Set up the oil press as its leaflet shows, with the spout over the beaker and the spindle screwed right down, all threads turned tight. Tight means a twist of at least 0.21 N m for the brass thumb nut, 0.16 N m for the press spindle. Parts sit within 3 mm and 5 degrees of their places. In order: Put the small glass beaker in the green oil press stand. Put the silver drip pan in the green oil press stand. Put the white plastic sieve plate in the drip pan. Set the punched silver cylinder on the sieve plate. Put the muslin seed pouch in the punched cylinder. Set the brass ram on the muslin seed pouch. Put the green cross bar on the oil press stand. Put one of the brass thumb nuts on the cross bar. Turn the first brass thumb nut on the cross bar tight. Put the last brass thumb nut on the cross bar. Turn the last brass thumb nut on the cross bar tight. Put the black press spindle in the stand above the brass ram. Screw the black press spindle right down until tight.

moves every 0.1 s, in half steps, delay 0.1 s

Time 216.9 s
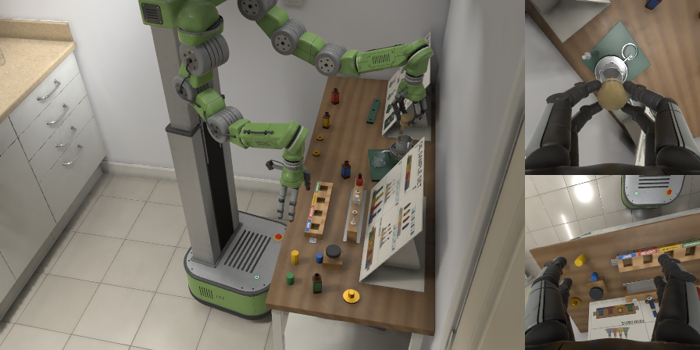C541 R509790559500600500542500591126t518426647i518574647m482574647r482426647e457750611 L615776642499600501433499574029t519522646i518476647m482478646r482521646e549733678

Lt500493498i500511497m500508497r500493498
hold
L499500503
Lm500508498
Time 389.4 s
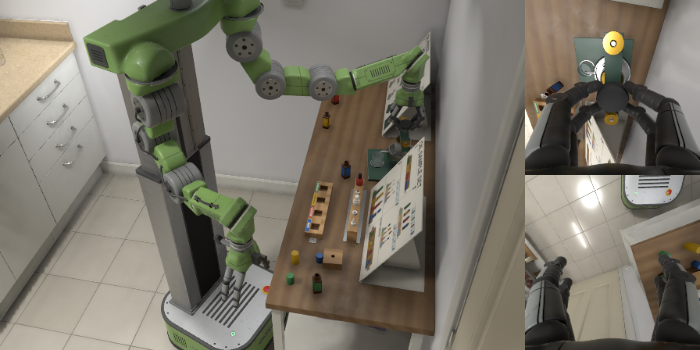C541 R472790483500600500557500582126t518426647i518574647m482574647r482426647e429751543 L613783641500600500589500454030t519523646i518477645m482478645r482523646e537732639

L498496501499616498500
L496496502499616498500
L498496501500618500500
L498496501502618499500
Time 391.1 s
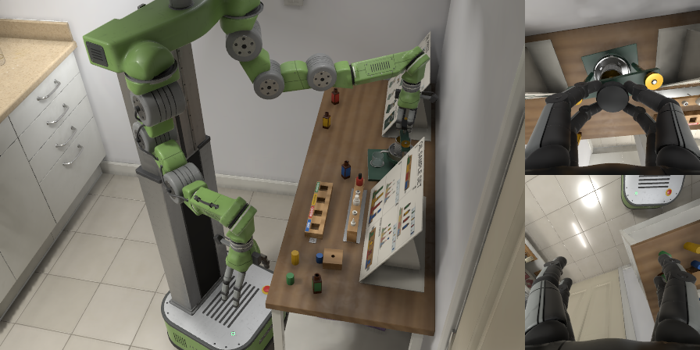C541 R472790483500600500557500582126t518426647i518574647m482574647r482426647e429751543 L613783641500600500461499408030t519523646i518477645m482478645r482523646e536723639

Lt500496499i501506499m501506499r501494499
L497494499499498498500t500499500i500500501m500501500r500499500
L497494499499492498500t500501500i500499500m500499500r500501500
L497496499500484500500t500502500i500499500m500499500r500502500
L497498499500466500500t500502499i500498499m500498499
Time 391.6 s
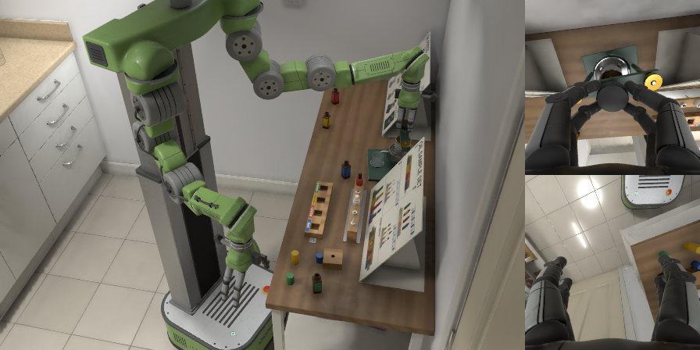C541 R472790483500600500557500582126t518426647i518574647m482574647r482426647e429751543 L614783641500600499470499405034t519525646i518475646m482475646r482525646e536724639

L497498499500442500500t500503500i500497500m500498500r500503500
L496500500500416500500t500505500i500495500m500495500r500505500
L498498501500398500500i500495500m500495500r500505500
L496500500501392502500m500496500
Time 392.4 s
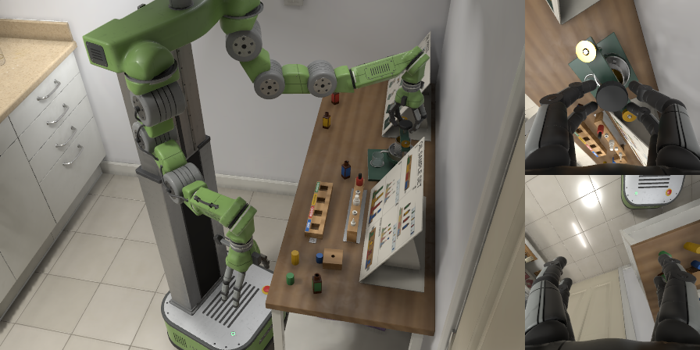C541 R472790483500600500557500582126t518426647i518574647m482574647r482426647e429751543 L614783641500600500587500451045t519530646i518469647m482469646r482531646e537730639

L497498499500390500500
L497498499500390500500m500500501
L497498499500390500500
L497498499498390501500
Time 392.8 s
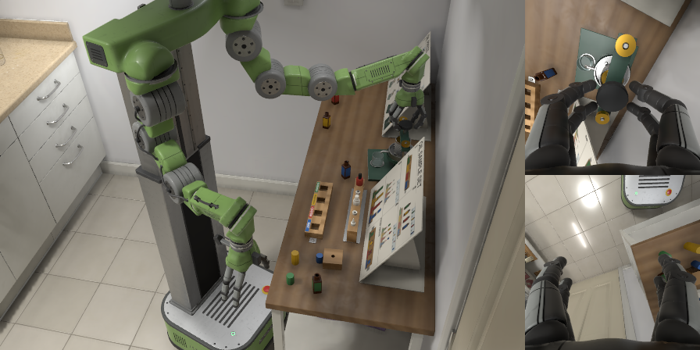C541 R472790483500600500557500582126t518426647i518574647m482574647r482426647e429751543 L614783641500600500591500540046t519531646i518469647m482469647r482531646e537734639

L498498501498390501500
L496498502500390500500
L496498500500390500500
L497498499500390500500
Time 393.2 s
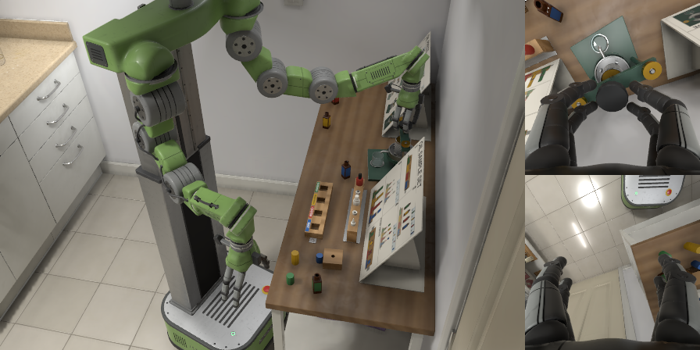C541 R472790483500600500557500582126t518426647i518574647m482574647r482426647e429751543 L613783641500600500533500595046t519531646i518469647m482469647r482531646e538737639

L497498499500390500500
L497496499500390500500
L497496499498392501500
L498498501498390501500
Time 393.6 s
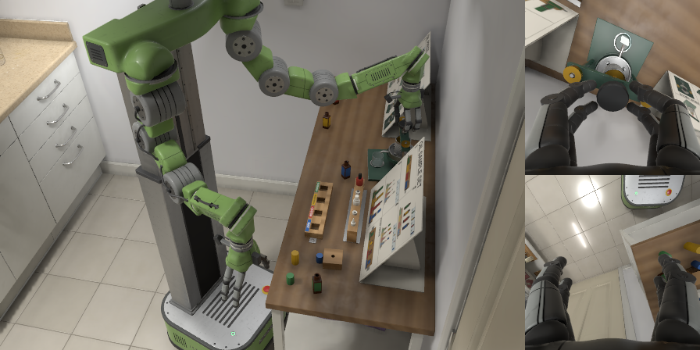C541 R472790483500600500557500582126t518426647i518574647m482574647r482426647e429751543 L613783641500600499453500588046t519531646i518469647m482469647r482531646e538739639

L498498501500390500500
L496498500500390500500
L496498500500390500500
L497498499500390500500
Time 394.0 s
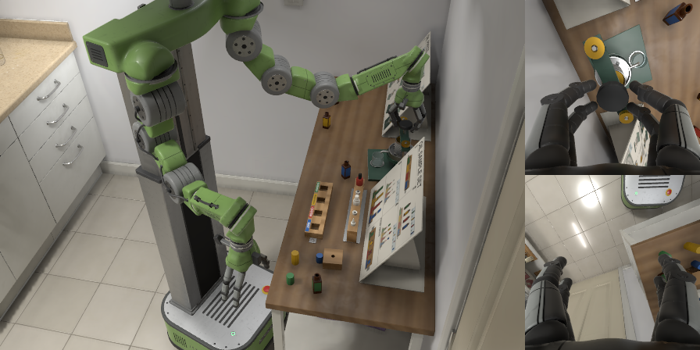C541 R472790483500600500557500582126t518426647i518574647m482574647r482426647e429751543 L613783641500600500403500526046t519531646i518469647m482469647r482531646e539741639

L498498501500390500500
L498496501500390500500
L496498500500394500500
L497498499500414500500
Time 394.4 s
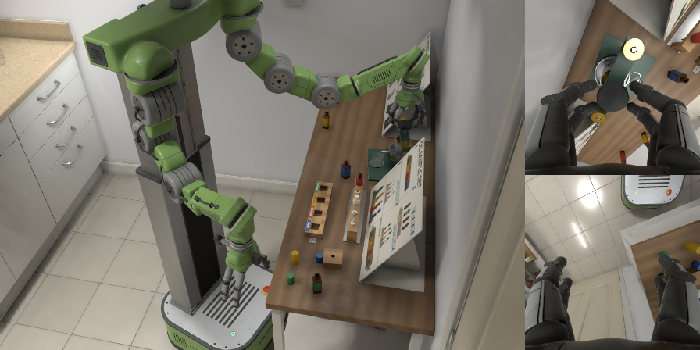C541 R472790483500600500557500582126t518426647i518574647m482574647r482426647e429751543 L614783641500600500410500456046t519531646i518469647m482469647r482531646e540742639

L496498500500438500500
L497496499499466498500
L497498499499486498500
hold
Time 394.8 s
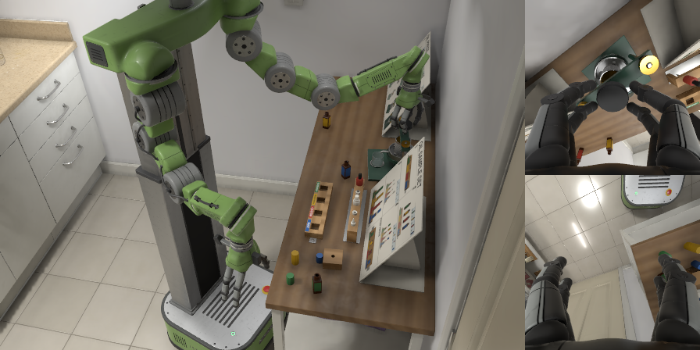C541 R472790483500600500557500582126t518426647i518574647m482574647r482426647e429751543 L614783641500600500427500431046t519531646i518469647m482469647r482531646e539743639

hold
hold
hold
L496498502
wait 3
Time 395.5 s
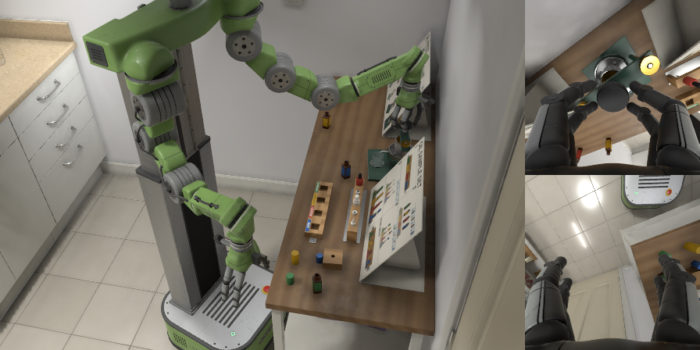C541 R472790483500600500557500582126t518426647i518574647m482574647r482426647e429751543 L614783642500600500427500431046t519531646i518469647m482469647r482531646e539743639

L496498500500502500500t500495501i500506500m500506500r500495501
Lt500490501i500511500m500511500r500489501
L496498502500502500500t500492501i500508500m500507500r500492501
L498498501500504500500t500496498i500507498m500508498r500493498
L498498501500504500500t500493497i500512496m500511496r500489496
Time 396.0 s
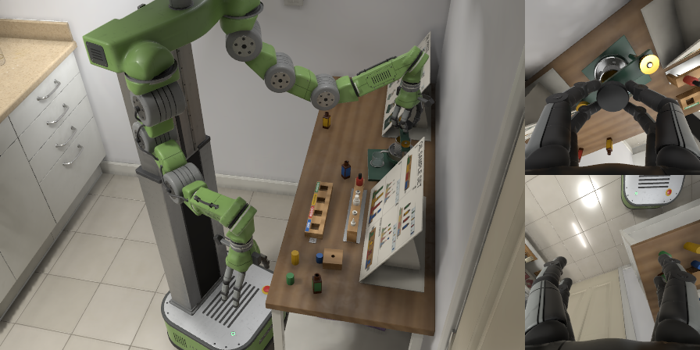C541 R472790483500600500557500582126t518426647i518574647m482574647r482426647e429751543 L613783642500600499426500433033t519525647i518476647m482477647r482524647e539743639

L497498499500506500500t500489496i500516494m500515495r500484494
L497496499500512500500t500493498i500510497m500509497r500490497
L496496500500522500500m500508498
L496496500502544499500
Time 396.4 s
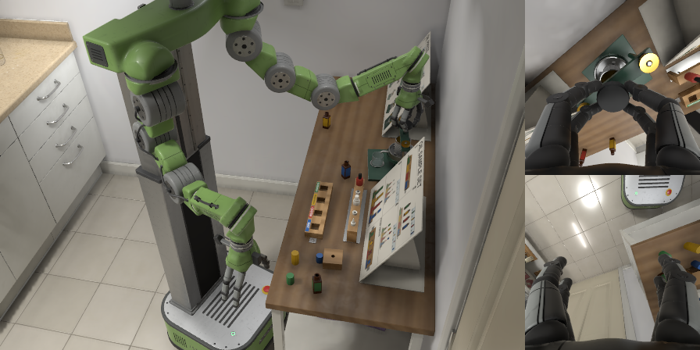C541 R472790483500600500557500582126t518426647i518574647m482574647r482426647e429751543 L613783642500600499420500440031t519524646i518477646m482479646r482523646e539743639

L497496499502566499500i500510497
L497496499500590500500
L496496500500608500500t499493498i500512497m500510497r500489497
L496498500500616500500t499492497i500514496m500512496r500487496
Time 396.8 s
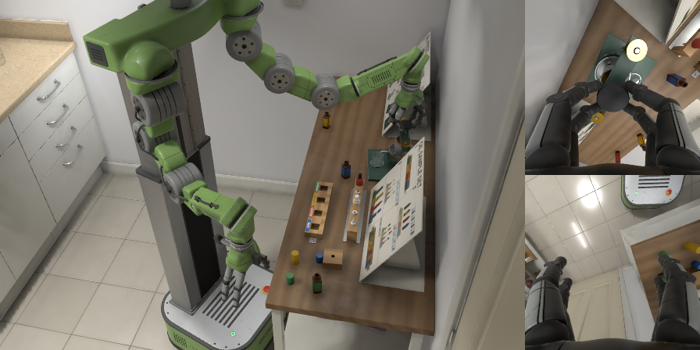C541 R472790483500600500557500582126t518426647i518574647m482574647r482426647e429751543 L614783642500600500400500500031t519524646i518477646m482478646r482523646e539742639

L496498500500618500500t499491497i500515495m500513495r500486495
L496496500500618500500
L496496500500618500500m500513496r500487496
L496496502500618500500
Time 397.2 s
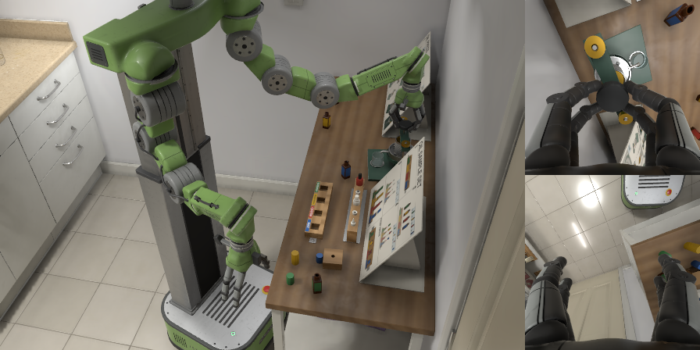C541 R472790483500600500557500582126t518426647i518574647m482574647r482426647e429751543 L614783642500600500428500569030t519523646i518477646m482478646r482523646e539740639

L496496502500618500500
L496496502501618497500
L496496502501616497500
L496496502502618499500
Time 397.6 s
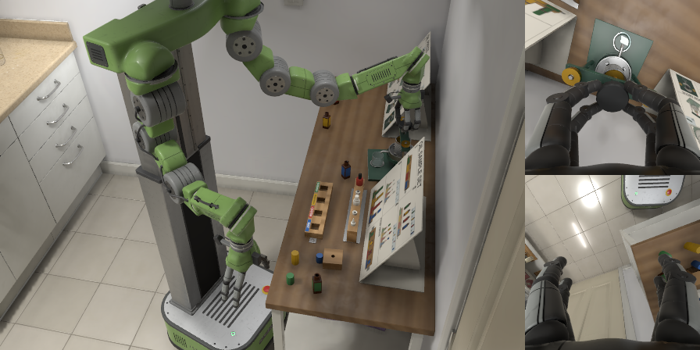C541 R472790483500600500557500582126t518426647i518574647m482574647r482426647e429751543 L614784641500600500518500598030t519523646i518477646m482478646r482523646e538738639

L496496502500618500500
L496496502500618500500
L496496502502618499500
L497496504501618497500
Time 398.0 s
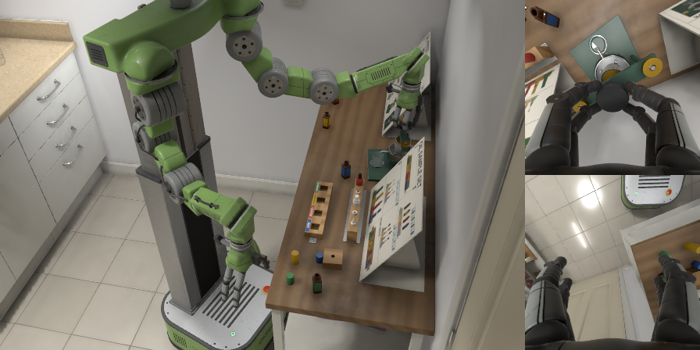C541 R472790483500600500557500582126t518426647i518574647m482574647r482426647e429751543 L613784641500600499582501558030t519523646i518477646m482478646r482523646e538736639

L497496504499618498500
L497496504502618499500
L497496504502616499500
L497496504499618498500
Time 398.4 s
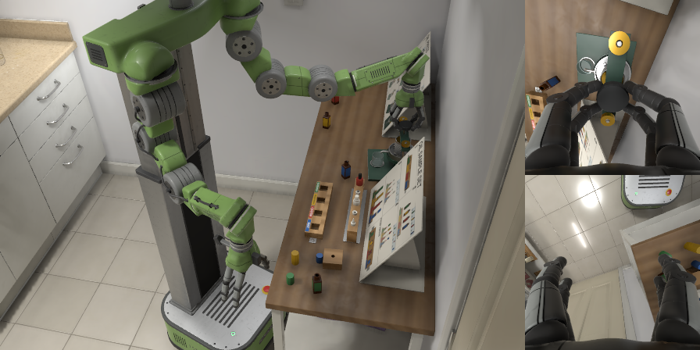C541 R472790483500600500557500582126t518426647i518574647m482574647r482426647e429751543 L613784641500600500593500464030t519523646i518477646m482478646r482523646e537733639

L499496503499618498500
L499496503501618497500
L499496503501618497500
L499496503500618500500
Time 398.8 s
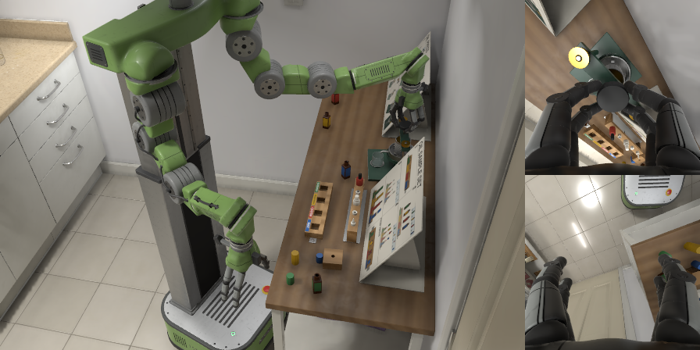C541 R472790483500600500557500582126t518426647i518574647m482574647r482426647e429751543 L613784642500600500532500405030t519523646i518477646m482479646r482523646e536730639

L498496501500614500500
L498496501501592497500
L498496501499564498500
L498496501500534500500
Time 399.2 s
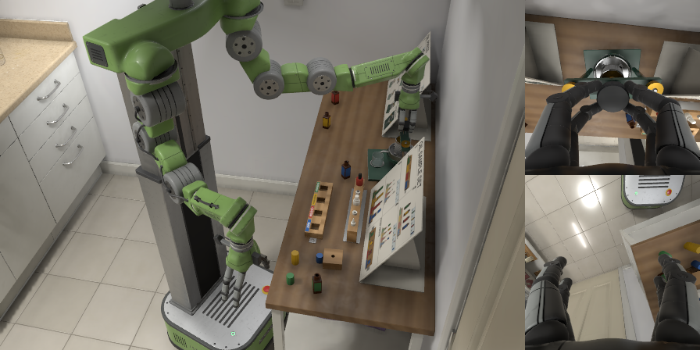C541 R472790483500600500557500582126t518426647i518574647m482574647r482426647e429751543 L613784642500600500465500406030t519523646i518477646m482479646r482523646e536727639

Lt500493498i500512497m500510497r500489497
Lt500494498i500510497m500508497r500491497
Li500511497m500509497r500490497
Lt500495499i500509498m500507498r500492498
Lt500498499i500503499m500502499r500497499
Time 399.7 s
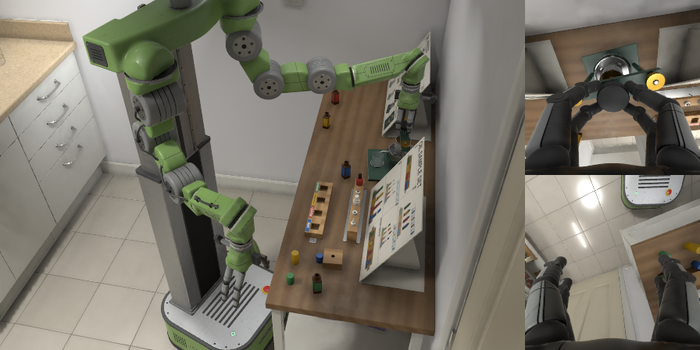C541 R472790483500600500557500582126t518426647i518574647m482574647r482426647e429751543 L613784642500600500461500408031t519524646i518477646m482479646r482524646e536726639

L497496499500496500500t500501500i500499500m500499500r500501500
L497496499500492500500i500498500m500499500
L497496499500486500500t500501500i500498500m500498500r500501500
L497498499500464500500t500502500i500498500m500498500r500502500
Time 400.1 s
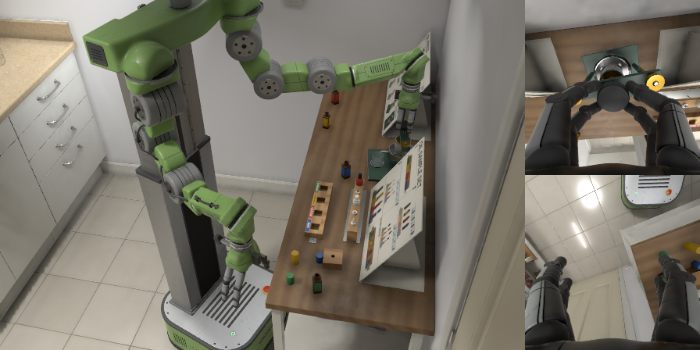C541 R472790483500600500557500582126t518426647i518574647m482574647r482426647e429751543 L613784642500600500469500405035t519526646i518475646m482476646r482526647e536726639

L496498500500440500500t500506500i500494500m500493500r500506500
L496498500500418500500m500493500r500506500
L498500501500400500500t499503500r500504500
L498500501500392500500
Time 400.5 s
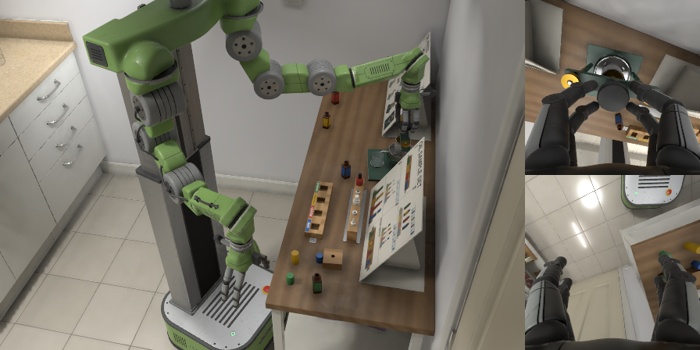C541 R472790483500600500557500582126t518426647i518574647m482574647r482426647e429751543 L613784642500600500523500403045t519531646i518470646m482470646r482531647e536729639

L497498499500390500500i500499500
L496498500500390500500
L496498500500390500500
L497498499500390500500
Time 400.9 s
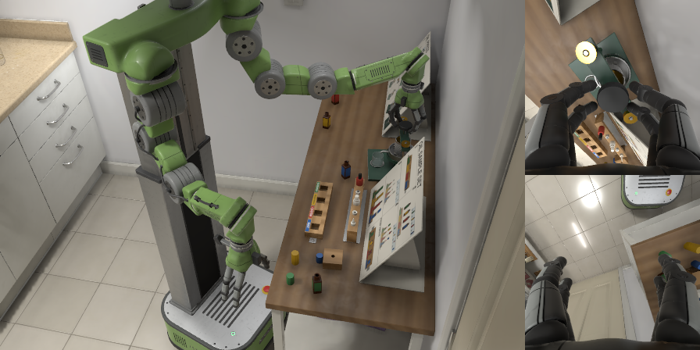C541 R472790483500600500557500582126t518426647i518574647m482574647r482426647e429751543 L613784642500600500592500460046t518531646i518469646m482469646r482531647e537733639

L497498499500390500500
L497498499500390500500
L498498501500390500500
L498498501500390500500
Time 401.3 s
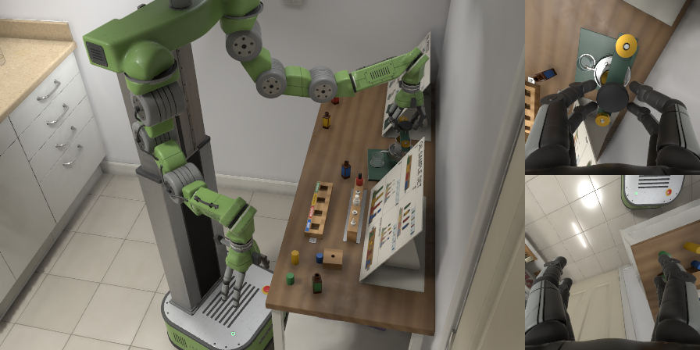C541 R472790483500600500557500582126t518426647i518574647m482574647r482426647e429751543 L613784642500600500592500540046t518531646i518469646m482469646r482531647e537736639

L497498499500390500500
L497496499500390500500
L497498499500390500500
L496498500498390501500
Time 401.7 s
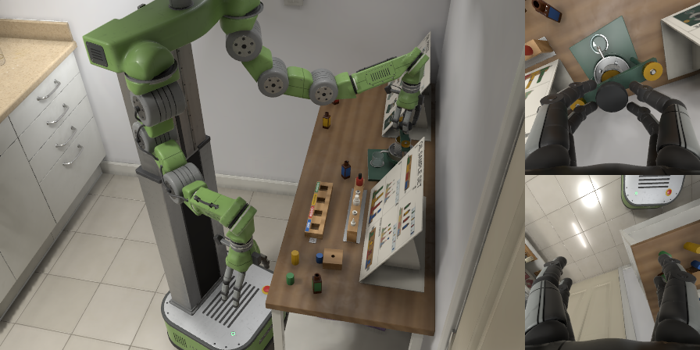C541 R472790483500600500557500582126t518426647i518574647m482574647r482426647e429751543 L613784642500600500542500591046t518531646i518469646m482469646r482531647e538738639

L496498502500390500500
L498498501500390500500
L497498499500390500500
L497496499500390500500
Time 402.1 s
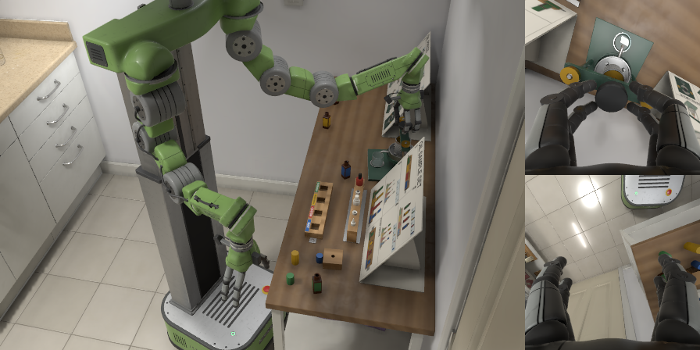C541 R472790483500600500557500582126t518426647i518574647m482574647r482426647e429751543 L613784642500600500462500593046t518531646i518469646m482469646r482531647e538740639

L497498499500392500500
L498496501499390498500
L496498500499390498500
L496498500498390501500
